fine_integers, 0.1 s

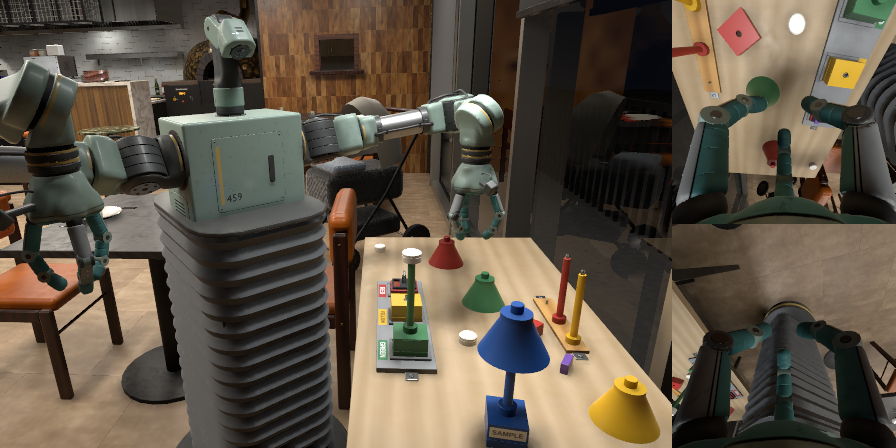R 354 -379 289, 0 0 -100, -99 -13 0, 33, tips 0 -25 147, 21 13 147, -21 12 147. L 418 357 207, 1 -2 -100, -3 -100 2, 46, tips 0 31 146, 26 -16 147, -27 -15 147. Base. Camera 1052 -424 559, -78 53 -32, 57 82 -3
35406,-37919,28872,-23575,20747,-16,3338,0,-2471,14660,2147,1263,14656,-2105,1245,14665,41795,35726,20731,31218,-412,197,4569,0,3103,14623,2641,-1567,14653,-2683,-1512,14673,0,0,0

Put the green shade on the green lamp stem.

35418,-37911,28871,-23582,20753,-1,3332,0,-2535,14670,2144,1252,14661,-2096,1240,14670,40773,41298,17306,31320,-417,139,4588,0,3111,14622,2646,-1581,14647,-2721,-1491,14669,19,-11,-2
